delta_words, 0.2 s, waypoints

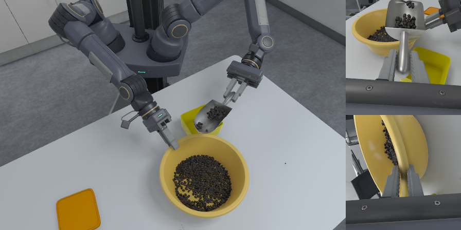R -7 690 407, 57 57 -60, -38 82 42, 11. L 183 619 553, -55 30 -78, -80 8 59, 21. Camera 778, -1 79 61, 100 1 0

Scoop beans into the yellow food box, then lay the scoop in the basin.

R right 0 tipaway 0 close 2 L right 16 down 14 away 32 tipaway 3 cw 5 tipright 1 close 21
